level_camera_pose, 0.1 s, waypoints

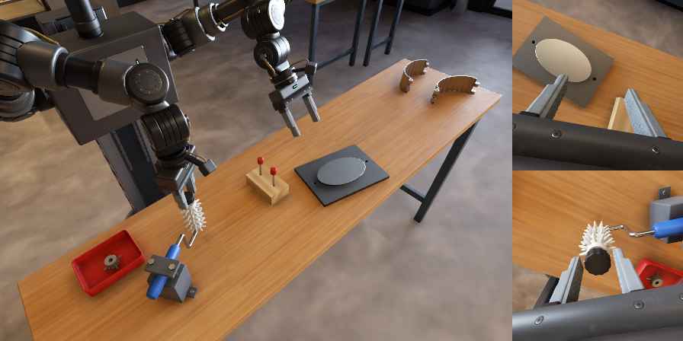R -192 578 480, 0 100 0, -24 0 -97, 41. L 109 541 691, 42 81 -40, -69 0 -72, 75. Camera 747, -3 72 69, 100 5 0
R452644370500600500476500403041 L527635423542581460431500428075

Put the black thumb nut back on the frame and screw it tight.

R452644370500600500547500412041 L527635422542581459431499428075
